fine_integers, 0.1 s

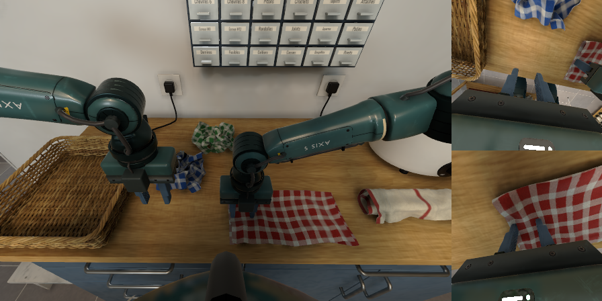R 371 -42 914, 1 0 -100, 0 -100 0, 38. L 343 145 1022, 0 0 -100, 0 -100 0, 35. Base. Head 0 42. Camera 113 0 1359, 74 0 -67, 0 -100 0
37109,-4222,91379,-31372,71,-117,3776,34278,14479,102182,-31393,-76,33,3504,0,0,0,14,7330

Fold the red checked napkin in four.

37102,-4204,91391,-31379,69,-131,3788,34283,14480,102182,-31394,-77,34,3504,-1,12,0,14,7332
